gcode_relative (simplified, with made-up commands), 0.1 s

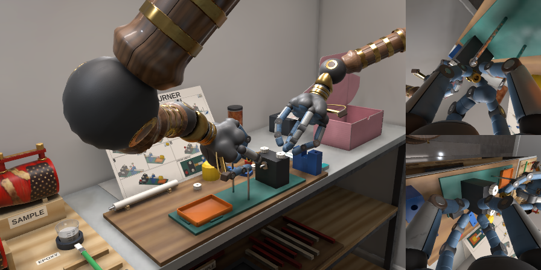R 505 -157 119, 3 71 -71, 73 46 50, 30, tips 0 -25 178, 25 0 179, 0 25 178, -24 0 179. L 516 -4 124, -2 -82 -57, 2 57 -82, 0, tips 0 29 179, 16 1 179, 0 26 114, -18 2 179. Base. Camera -145 686 515, 74 -59 -32, -63 -77 -5

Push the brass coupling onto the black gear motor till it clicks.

T1 G91 G1 X0.0 Y0.0 Z0.0 A0.0 B0.0 C0.0 S30.4
T2 G91 G1 X-0.7 Y0.0 Z-10.8
